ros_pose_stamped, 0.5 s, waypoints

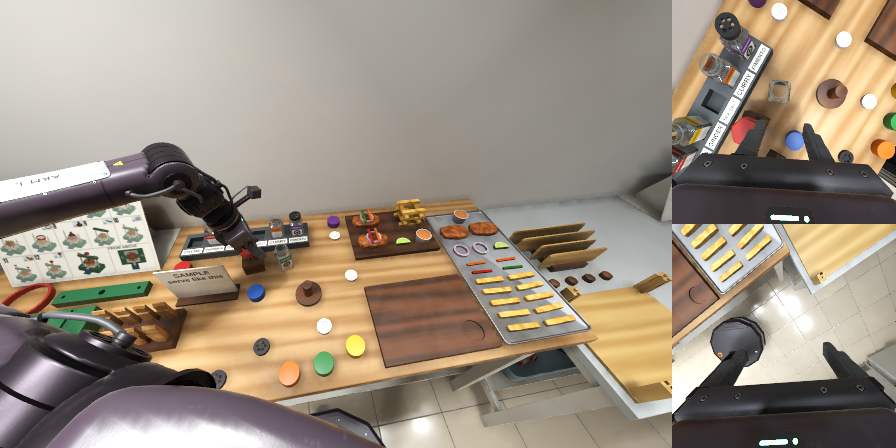R 361 -505 269, 0 0 -100, 0 -100 0, 110. L 419 362 151, 24 -18 -95, -59 -81 0, 54. Base. Head 20 44. Camera 130 29 619, 67 25 -70, 34 -94 0
right_pose: {position: {x: 0.3611, y: -0.5053, z: 0.2694}, orientation: {x: -1.000, y: 0.000, z: 0.001, w: 0.001}}
right_gripper: {position: 0.1100}
left_pose: {position: {x: 0.4192, y: 0.3617, z: 0.1507}, orientation: {x: 0.940, y: -0.306, z: 0.145, w: 0.050}}
left_gripper: {position: 0.0540}
base: {forward: 0.0000, left: 0.0000, turn_left: 0.000}
head: {pan: 0.352, tilt: 0.775}

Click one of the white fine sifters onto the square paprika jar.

right_pose: {position: {x: 0.3616, y: -0.5059, z: 0.2689}, orientation: {x: -1.000, y: 0.000, z: 0.001, w: 0.001}}
left_pose: {position: {x: 0.3683, y: 0.3586, z: 0.1487}, orientation: {x: 0.888, y: -0.430, z: 0.144, w: 0.070}}
base: {forward: -0.0001, left: 0.0001, turn_left: 0.000}
